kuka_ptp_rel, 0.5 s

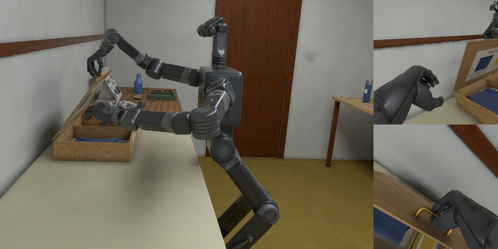R joints 94 35 -55 68 62 -97 25, 606 -270 1198, -10 0 -100, 100 0 -10, 2, tips 15 37 124, 22 54 126, 5 55 125, -13 57 121, -28 53 109. L joints 60 73 -70 112 120 3 -17, 525 214 1076, 46 -65 -60, -73 11 -68, 34, tips 15 -22 125, 21 -71 125, 4 -71 125, -13 -72 122, -27 -74 109. Torso joints 326. Base. Camera 274 1748 1447, -8 -97 -24, -100 7 5

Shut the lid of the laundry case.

R: PTP_REL {A1 -5.25, A2 6.45, A3 1.80, A4 14.51, A5 -0.39, A6 1.07, A7 6.68}
R: GRIP(0.0)
R: SET_thumb({thumb_x 0.7, thumb_y -1.1, thumb_z 0.5})
R: SET_middle({middle_x -1.1, middle_y 0.9, middle_z 0.4})
L: PTP_REL {A1 -0.11, A2 -0.04, A3 0.14, A4 -0.06, A5 -0.04, A6 -0.06, A7 0.02}
L: GRIP(34.3)
